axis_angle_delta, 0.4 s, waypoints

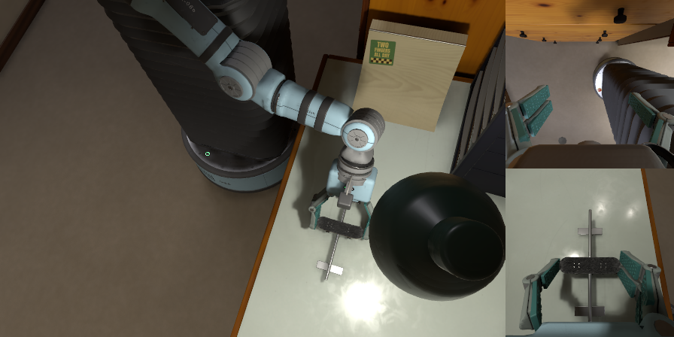R 490 -459 797, 0 -54 -84, -100 0 0, 94. L 252 289 962, 0 0 -100, 0 -100 0, 120. Camera 516 -680 1645, -26 32 -91, 93 32 -16

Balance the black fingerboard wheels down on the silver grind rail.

right position: 0.0 0.0 0.0; rotation: 0.36 -0.85 0.37 0.1; gripper: 11.6
left position: 0.0 0.0 0.0
